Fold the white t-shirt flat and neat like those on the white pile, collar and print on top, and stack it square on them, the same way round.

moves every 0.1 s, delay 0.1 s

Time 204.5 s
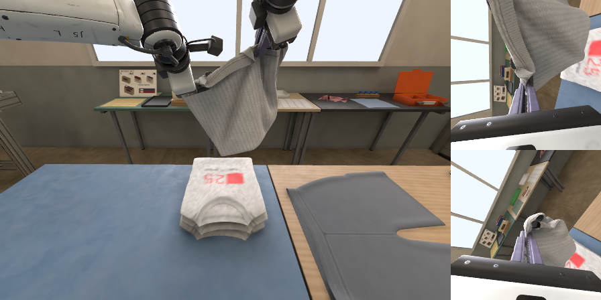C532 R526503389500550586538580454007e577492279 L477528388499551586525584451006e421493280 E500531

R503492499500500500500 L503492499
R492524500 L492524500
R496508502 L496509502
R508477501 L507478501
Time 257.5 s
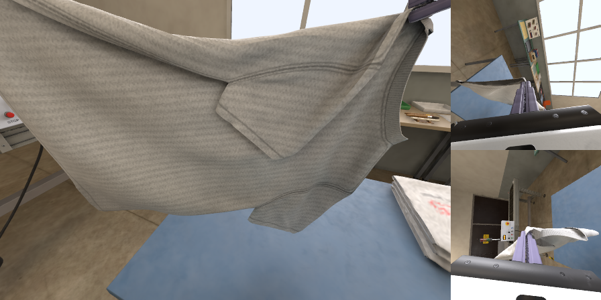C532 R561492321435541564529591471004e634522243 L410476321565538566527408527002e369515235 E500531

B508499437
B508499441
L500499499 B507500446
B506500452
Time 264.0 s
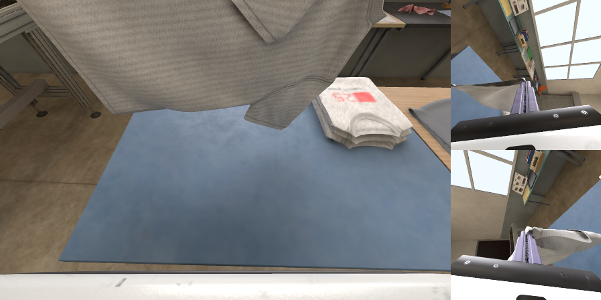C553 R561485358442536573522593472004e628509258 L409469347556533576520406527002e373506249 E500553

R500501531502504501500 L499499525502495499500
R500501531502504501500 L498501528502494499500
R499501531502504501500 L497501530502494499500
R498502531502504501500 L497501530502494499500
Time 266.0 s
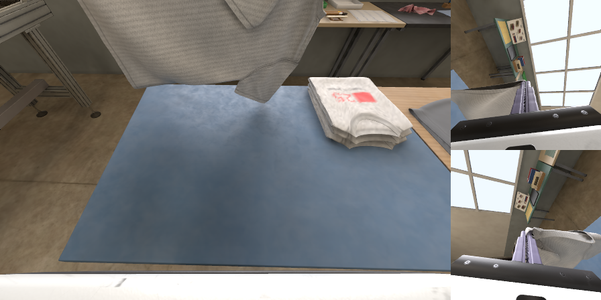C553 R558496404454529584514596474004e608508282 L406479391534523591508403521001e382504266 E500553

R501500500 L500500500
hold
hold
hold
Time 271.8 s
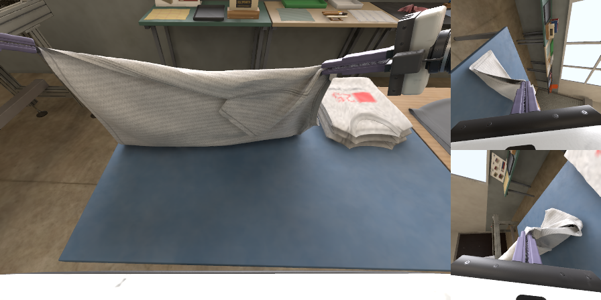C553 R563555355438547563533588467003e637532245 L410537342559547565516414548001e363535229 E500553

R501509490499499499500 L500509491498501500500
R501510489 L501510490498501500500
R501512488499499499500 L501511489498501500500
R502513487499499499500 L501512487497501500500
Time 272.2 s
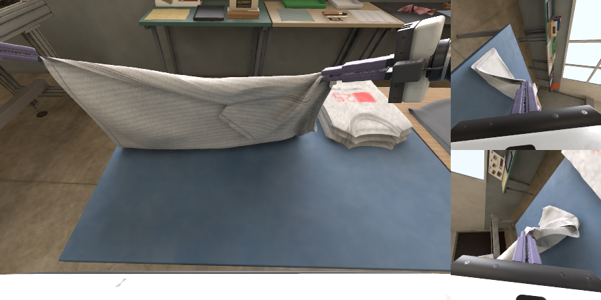C553 R563558351438548562534588466003e638533242 L410540338561548563516415550001e363536227 E500553

R501514486499499499500 L501513486497502500500e502509493
R501515486498499499500 L501514486497502500500
R501515485498498499500 L501515485496502500500
R502516483498498499500 L501518483496501500500
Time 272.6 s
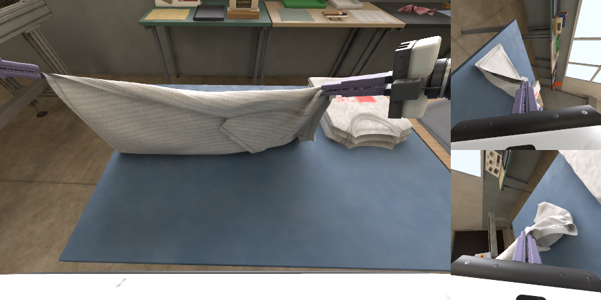C553 R563565345437550560536587465003e638534237 L410546333562551560517417553001e364540223 E500553

R502517482 L502517483496501500500
R502517482498499499500 L502517482496502500500
R502519482498498499500 L502518481495502499500
R501519482498498499500 L501520480495502499500
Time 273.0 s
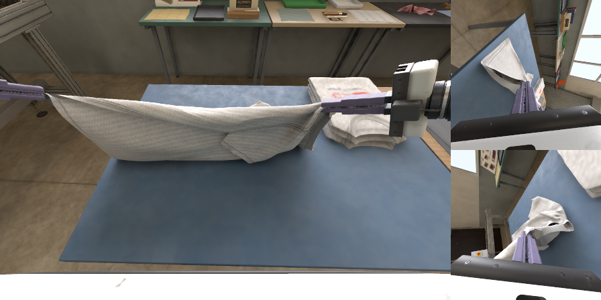C553 R564572337437552557537585464003e639535231 L411554325563554556518420557001e364543217 E500553

R502519481498499499500 L501520480495502500500
R502519480498499499500 L502520479495502500500
R502520480498499499500 L502521479495501500500
R501520480498498499500 L501521479495501500500
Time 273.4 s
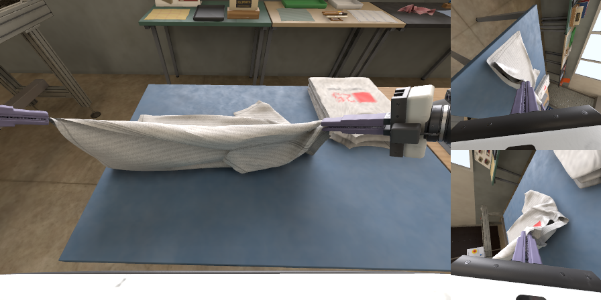C553 R565580329436555554539584462003e639535224 L412562316565557550519424562001e366546211 E500553

R501520480497499500500e498503486 L501521479494502500500
R502520480497499500500e498503485 L501521479494502500500
R502519481498499499500e498501486 L502522478494501500500
R502519481498499499500e497499487 L502522477495501500500
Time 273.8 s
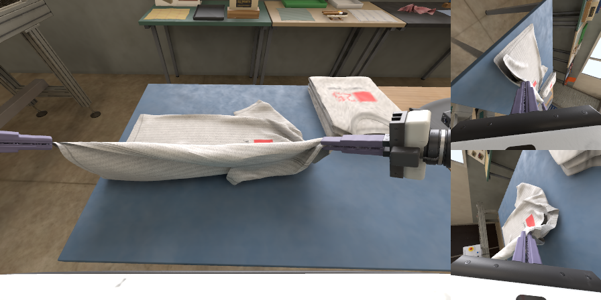C553 R565589320436557552540582460003e639536218 L412571307566561544520429568001e368549205 E500553

R502519481497500500500e498500488 L501522477495501500500
R502518482497499500500 L501522477494501500500
R502519482497499499500 L501523478494501501500
R502518482 L502523478495502501500e507504488
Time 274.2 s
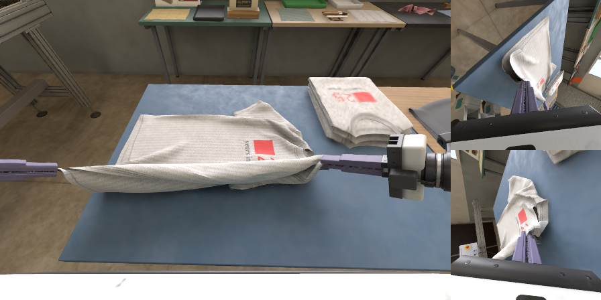C553 R566597312435559549541581457003e638536213 L413581297567564538521435573001e371551197 E500553

R502517483498500499500 L502522477495502500500e508506487
R501516484497500500500 L501522477495501500500
R501514486497500500500 L501522478495501501500
R501512488 L502522478495501501500
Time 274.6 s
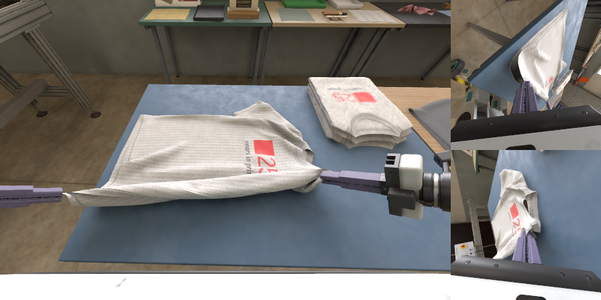C553 R567605305436561547542579455003e637535209 L413591287567567532523441577001e375553191 E500553

R501509491498500500500 L502522478496501501500
R501507493 L502522479496501501500
R501505495498500500500 L502521479496501501500
R501504496 L502520480497501501500e509502489
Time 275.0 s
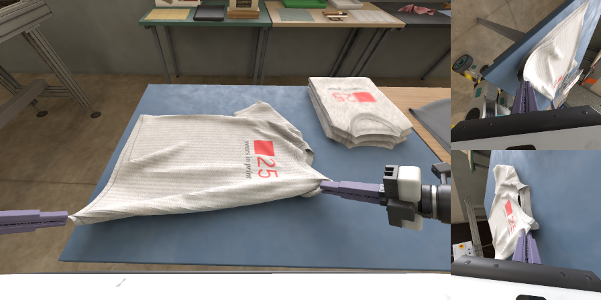C553 R567609300436562545541578453003e637535207 L414601278566570527524446580001e378553185 E500553

R501504497 L503519481497501502500e509502489
R501503497499500500500 L503518482e509501490
R500502498 L503517483498501501500e507498491
R500501499 L502516485498501501500e503492494
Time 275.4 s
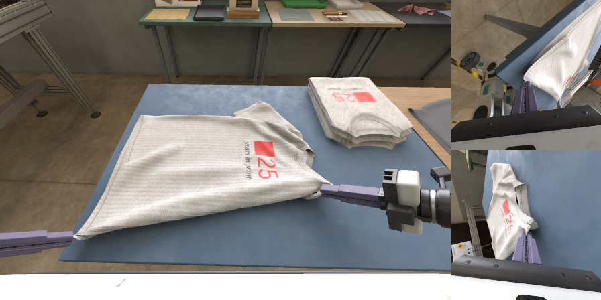C553 R567611299435562544541577452003e637535207 L415610269566572523526449582001e382553180 E500553

R500501499499500500500 L502514487498501501500e500486495
L502512489e501490496
L502507493
hold
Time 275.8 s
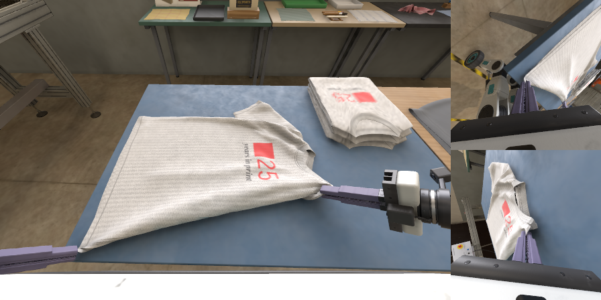C553 R567611299435563544541577451003e637535207 L416616264565573521528451583001e383550177 E500553

hold
L499500500499500500500
hold
hold
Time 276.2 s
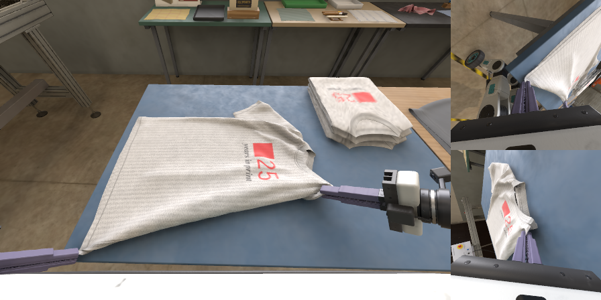C553 R567611299435563544541577451003e637535207 L417616263565573521528452583001e384549177 E500553

hold
L500500500500500500519
hold
L499500500
hold
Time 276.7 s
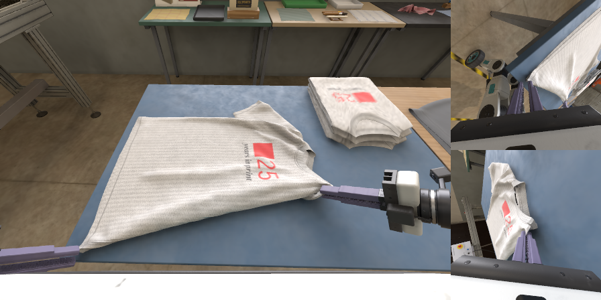C553 R567611299435563544541577451003e637535207 L416616263565573521528452583020e383549177 E500553

hold
L498499500500500501500
L496497500500500501507
L496496500499500501500
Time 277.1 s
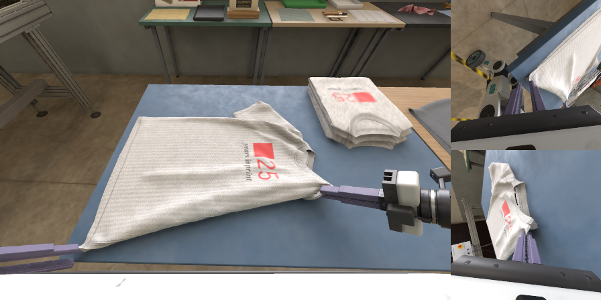C553 R567611299435563544541577451003e637535207 L416616263565574521528452583027e383549177 E500553

L496496500499500502507
L496494501499500503500
L496492503498499503505
L496490506497497504500
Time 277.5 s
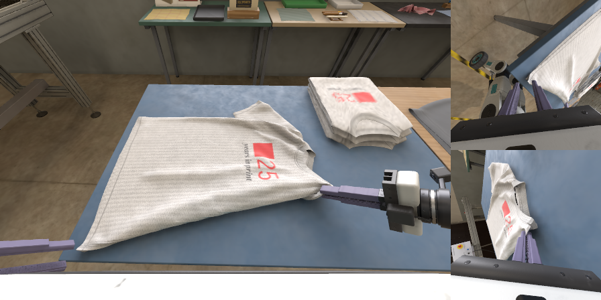C553 R567611299435563544541577451003e637535207 L414614263562576520529454584039e383548177 E500553

L497489507496496505504
L498490509495496505500
L498491511494496506503
L498494512494495506500
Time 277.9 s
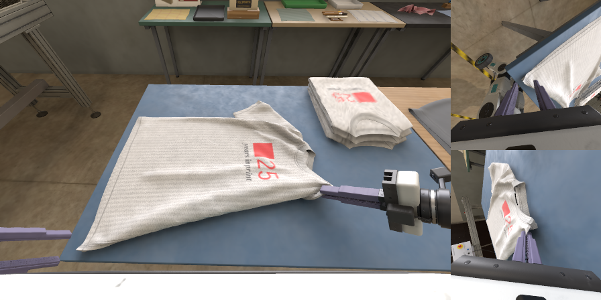C553 R567611299435563544541577451003e637535207 L412609267555582518528462588046e380545180 E500553

L500497511495495507503
L501498512495495507500
L501499513494494508500
L502500513494494508500
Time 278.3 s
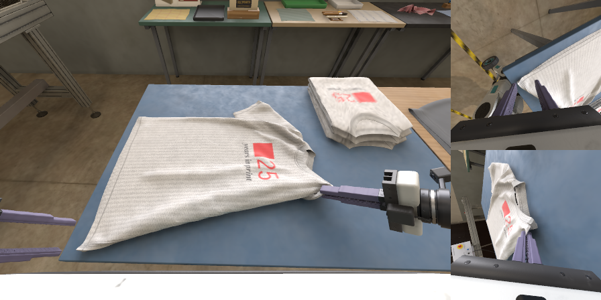C553 R567611299436563544541577451003e637535207 L412608272545588514524473593049e375542187 E500553

L503500514495494509504
L503501514495494509500
L503500514495493509500
L504500514495493509500
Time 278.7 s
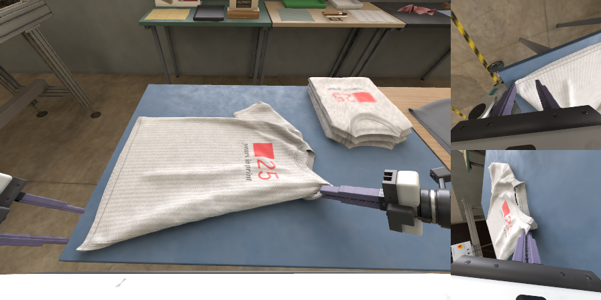C553 R567611299436563544541577451003e637535207 L414608278531595510518484597053e369538199 E500553

L504500515495494509500
L503500514496494508500
L503500514496494508500
L503502514497495508500
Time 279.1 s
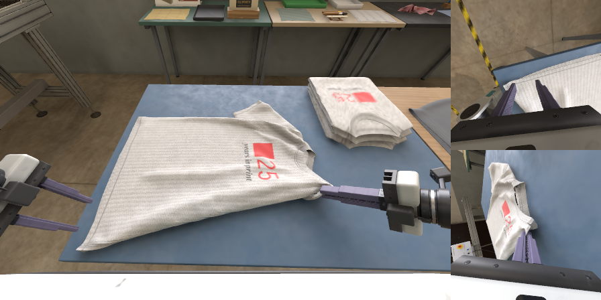C553 R567611298436563544541577451003e637535207 L415608284518598506510492599053e364537214 E500553

L504505514497495509500
L504507514497495508500
L504509513497496507500
L502511510498497506500
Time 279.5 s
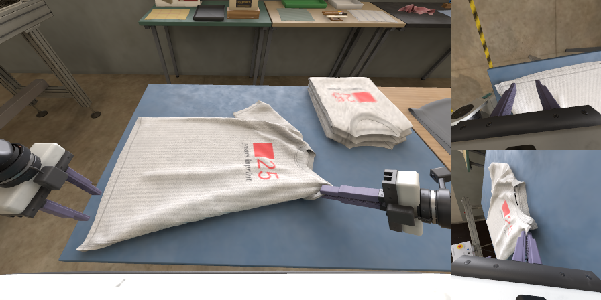C553 R567611299436563544541577451003e637535207 L417610290505600502503498600053e363536232 E500553

L502511506499498504500
L501510503
L500510501
L500510500500500500500
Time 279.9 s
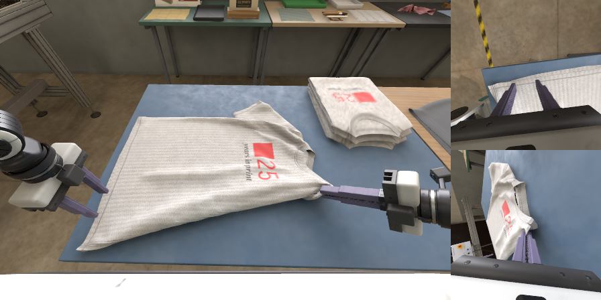C553 R567611298436563544541577451003e637535207 L418615293500600500501500600053e365536241 E500553

L500510500
L500508500
L500506500
hold
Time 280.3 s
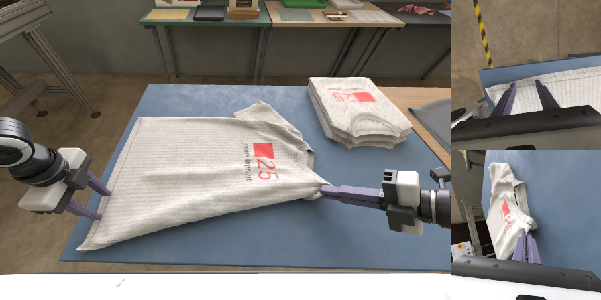C553 R567611299435563544541577451003e637535207 L418619293500600500501500600053e365537241 E500553

hold
L500500500
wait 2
L502502500
L504503500
L504504500
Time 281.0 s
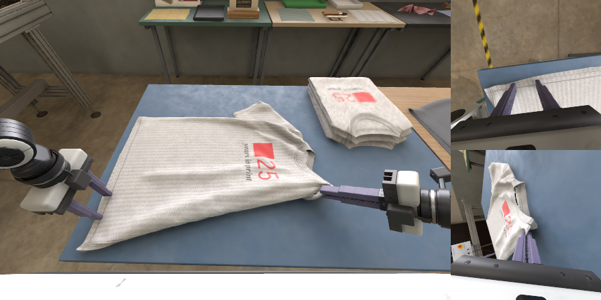C553 R567611299435563544541577451003e637535207 L418620293500600500501500600053e365537242 E500553

L503504500
L501503500
L500503500
hold
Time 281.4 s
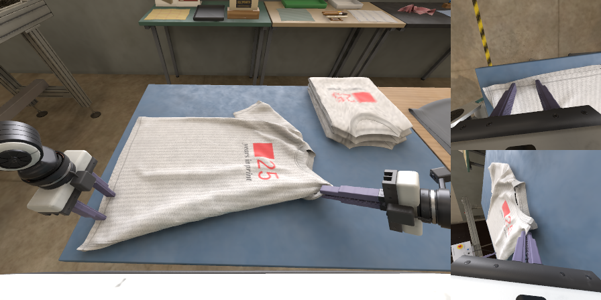C553 R567611299435563544541577451003e637535207 L419621293500600500501500600053e365537243 E500553

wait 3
L500503501500500500497
L500503502500500500493
L500503502
L500503502500500500490
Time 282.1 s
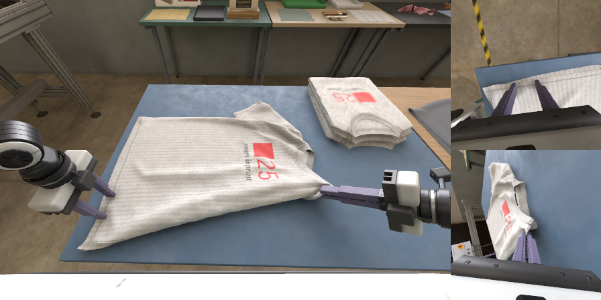C553 R567611299435563544541577451003e637535207 L419621293500600500501500600046e365537244 E500553

L499503503
L499503503500500500496
L499503503
L500503502500500500496
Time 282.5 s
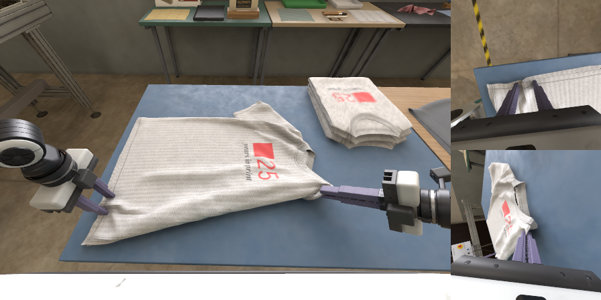C553 R567611299435563544541577451003e637535207 L419621294500600500501500600037e365537245 E500553

L500503503
L499503503500500500495
L499503503
L499503502500500500495
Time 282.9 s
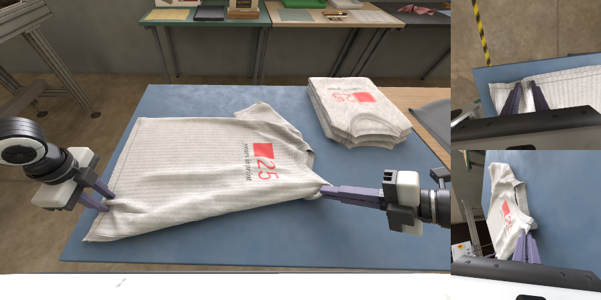C553 R567611299435563544541577451003e637535207 L419621295500600500501500600028e365537245 E500553

L499503503
L499503503500500500495
L500503503
L500503502500500500495
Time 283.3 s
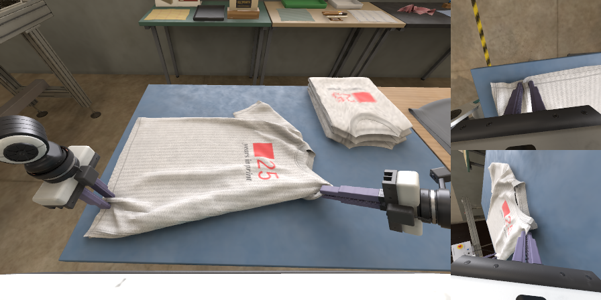C553 R567611299435563544541577451003e637535207 L419621296500600500501500600018e366537246 E500553

L500503503
L499503503500500499496
Le500497502
L499503502500500500496
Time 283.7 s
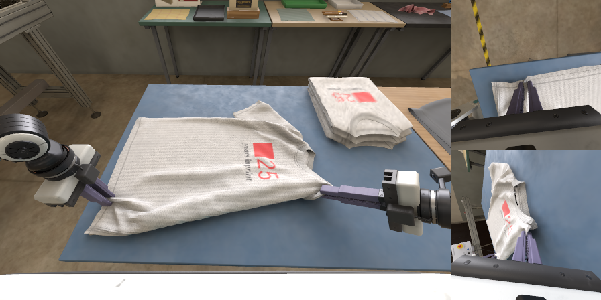C553 R567611299435563544541577451003e637535207 L419621297500600500501500600011e366537247 E500553

L499503503
L500503503
L500503503
L499503503
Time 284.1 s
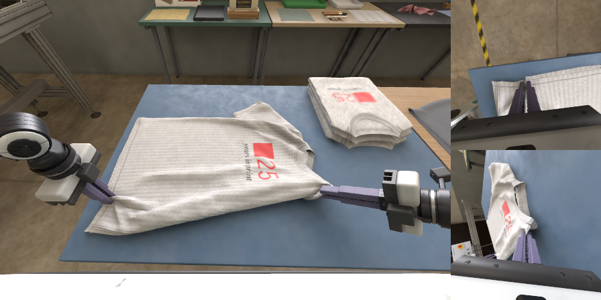C553 R567611299435563544541577451003e637535207 L419621298500600500501500600006e366537248 E500553

hold
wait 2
R500499501 L499501501
R500497502 L499498502
R500495502 L500494502
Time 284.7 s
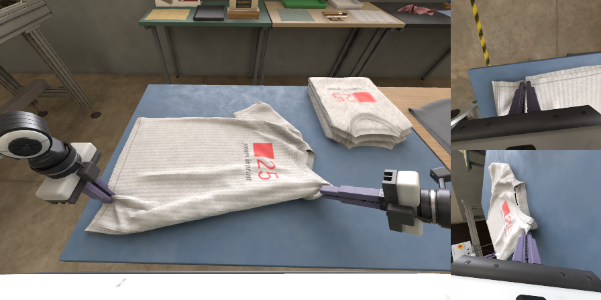C553 R567611299435563544541577451003e637535207 L419621299500600500501500600006e366537248 E500553

R500494502 L500489502
R500493503 L500487503
R500491504 L500486505
R500488506501500500500 L500484507501500500500
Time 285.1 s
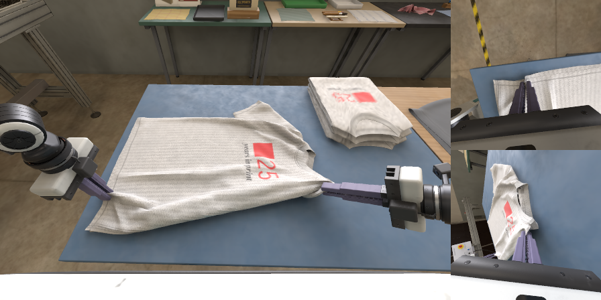C553 R567608300436563544541577451003e637535207 L419617299500600500501500600005e366536248 E500553

R500487507501499500500 L500482507
R500485508502498501500 L499481508501500500500
R501484510502498501500e500504501 L500481511502500500500
R501482511502498501500e500505502 L500480512e503493505
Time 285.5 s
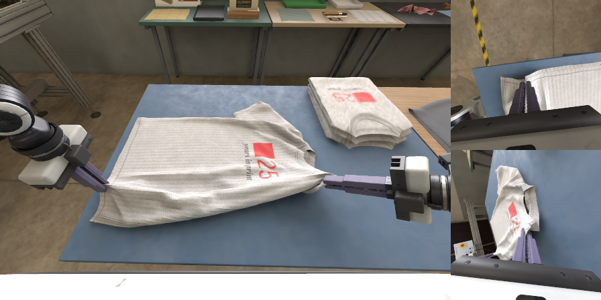C553 R567603303435562544542578453003e637535207 L419609303500600501501499600005e366535248 E500553

R500481511502498501500 L499479512501500500500e502492506
R500481512503499501500 L499479513502500500500e502493505
R500480513503499501500 L500479513
R500479514 L500478514502500500500
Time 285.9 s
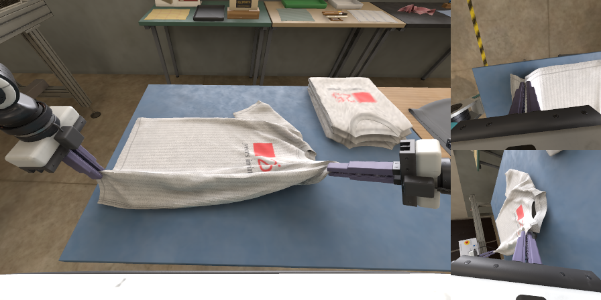C553 R567595307433559544542580456003e637536209 L419600308500600504501496600005e367532251 E500553

R501479515502499500500 L500478516
R501479516502498500500 L499479516501500501500
R500478517502498501500 L500479516502500501500
R500478517502499501500 L500479516502500500500
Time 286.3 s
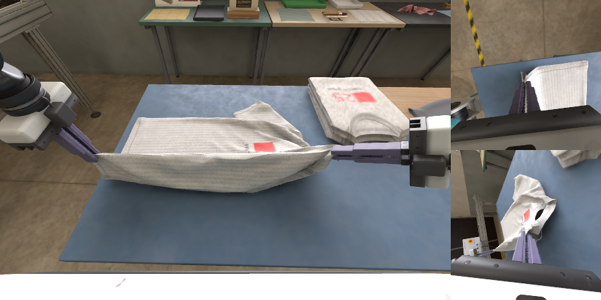C553 R568585314432558544543581460003e638536214 L419590315500600506501494600006e369529255 E500553

R500478516502499501500 L500479516
R500479516502499501500 L500479517502500500500
R500480517503498501500 L500479517
R500480517503498501500 L500480516
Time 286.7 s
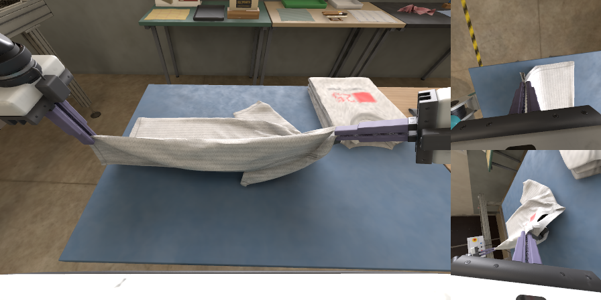C553 R568576321430556544542583463003e639536220 L419581322500600509501491600006e371527259 E500553

R500481517503498500500 L500481516501500500500
R500482516502498500500 L500482516502500500500
R500482515502498500500 L499483515e507489509
R501483515502498501500 L500484515
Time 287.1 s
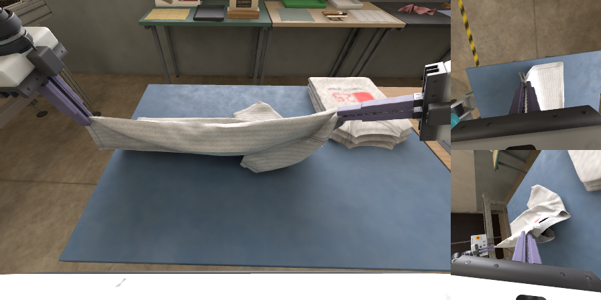C553 R568568328428554544543584467003e639535227 L419573329500599510501490599005e374524264 E500553

R501484514502499501500 L500484514501500500500
R500486512502499501500 L500485513502500500500
R500486511 L499486511
R500487510501500501500 L500488510501500501500
